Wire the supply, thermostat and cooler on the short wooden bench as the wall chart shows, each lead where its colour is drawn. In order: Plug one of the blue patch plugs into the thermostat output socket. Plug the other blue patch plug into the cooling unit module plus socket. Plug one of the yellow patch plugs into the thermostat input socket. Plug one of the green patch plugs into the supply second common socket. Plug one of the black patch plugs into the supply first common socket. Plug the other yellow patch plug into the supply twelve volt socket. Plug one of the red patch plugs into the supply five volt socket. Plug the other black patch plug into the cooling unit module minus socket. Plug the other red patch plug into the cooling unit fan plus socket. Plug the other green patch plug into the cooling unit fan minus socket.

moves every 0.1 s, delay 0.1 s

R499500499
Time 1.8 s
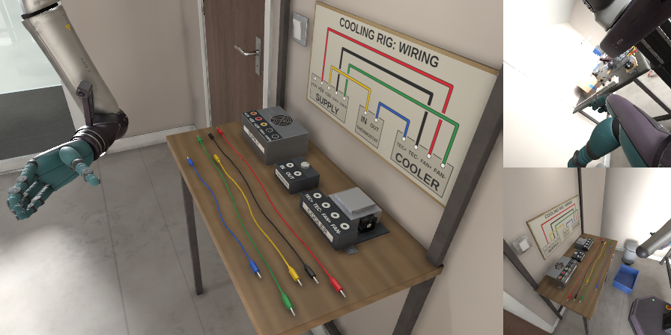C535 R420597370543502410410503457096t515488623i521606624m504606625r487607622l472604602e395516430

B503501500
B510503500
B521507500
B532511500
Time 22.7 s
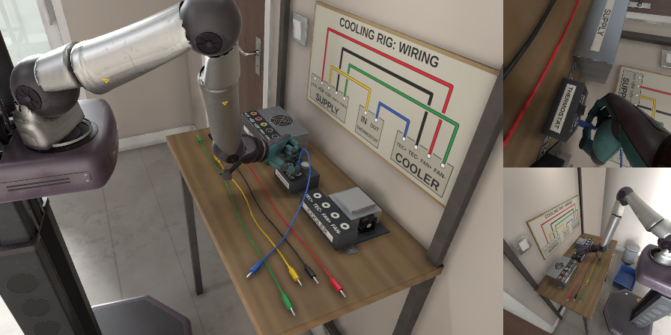C535 R533651460585549482522499598001t517535605i518557608m506545563r490543556l478542551e482542406

R497512498
R496509499
R497508500e502507498
R498507501
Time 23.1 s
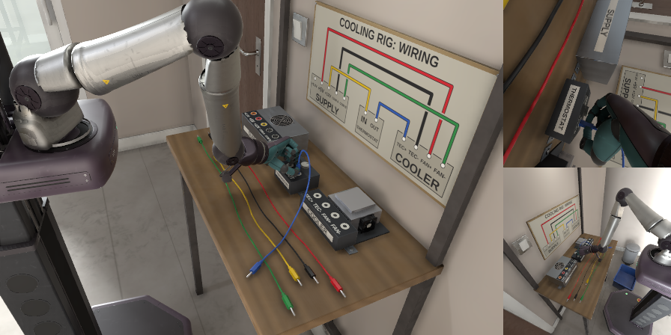C535 R533652460585549481522499598000t516536605i518557608m506545563r490543556l478542551e482543406

R498505500
R498502500
hold
hold
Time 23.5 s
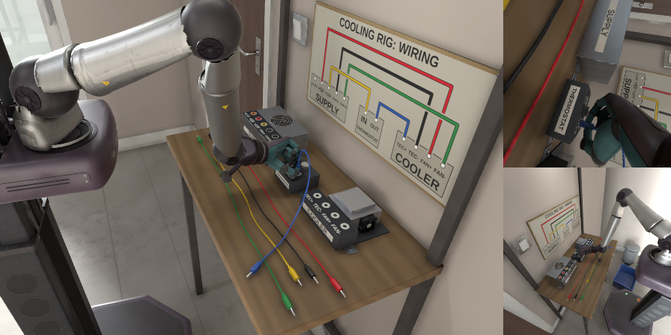C535 R533652460585550481522500598001t516535605i518557608m506545563r490543556l478542551e482544406

hold
R498500500
R498499500
R498498500
R498497500
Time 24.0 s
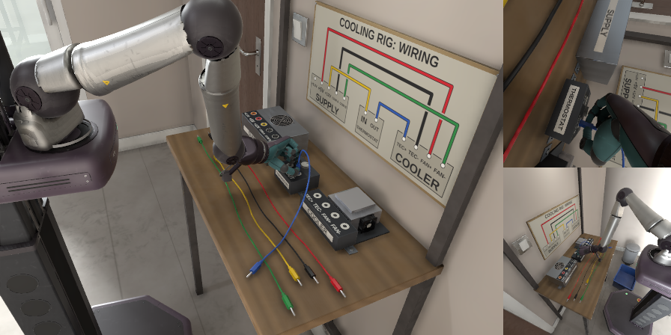C535 R533652460585550481522500598001t516535605i518557608m506545563r490543556l478542551e482543406

hold
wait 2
Rt501509496i502491495
Rt499500500i500499500
Rt500498500i500502500
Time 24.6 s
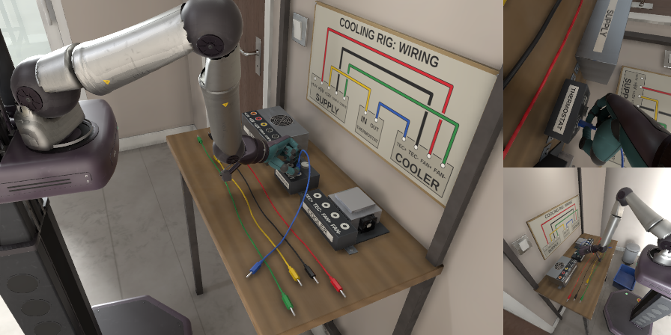C535 R533652460585550481522500598001t517535606i519557608m506545563r490543556l478542551e482542406

Rt500496501i499504499
Rt500493499i499509499m500499503r500499502l500499501
Rt500492500m500498507r500499504l501497503
Rt500497500i499504500m500498507l500499504
